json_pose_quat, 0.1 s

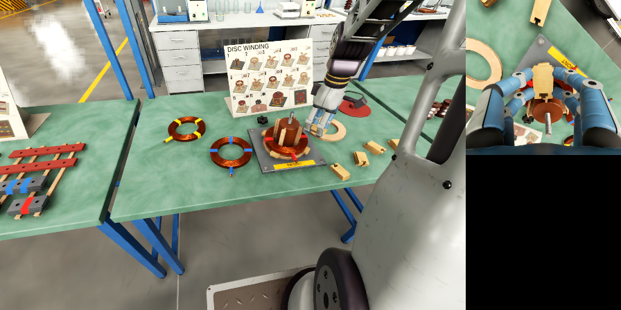R 735 -179 988, 0 0 -100, -64 77 0, 26, tips 18 -21 146, 18 21 146, -18 21 146, -18 -21 146. Base. Camera 294 176 1374, 68 -12 -72, -17 -99 0
{"arm": {"position": [0.735, -0.179, 0.988], "rotation": [0.001, 0.341, -0.940, 0.001], "gripper": 0.026, "thumb": [0.018, -0.021, 0.146], "index": [0.018, 0.021, 0.146], "middle": [-0.018, 0.021, 0.146], "ring": [-0.018, -0.021, 0.146]}, "base": [0.000, 0.000, 0.000]}

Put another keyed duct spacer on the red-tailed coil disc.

{"arm": {"position": [0.752, -0.162, 0.986], "rotation": [-0.002, 0.377, -0.926, -0.003], "gripper": 0.011, "thumb": [0.018, -0.003, 0.139], "index": [0.018, -0.005, 0.135], "middle": [-0.018, -0.006, 0.136], "ring": [-0.018, 0.005, 0.135]}}
